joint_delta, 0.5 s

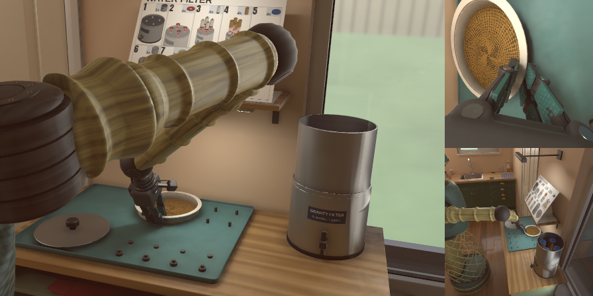R joints 100 18 48 101 -126 -48 10, 794 13 39, 50 5 -87, -86 -8 -50, 15. Torso joints 729. Base. Camera -293 -593 631, 89 33 -30, 36 -93 3

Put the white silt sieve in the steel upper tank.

R512502500508509499497485 B500500500
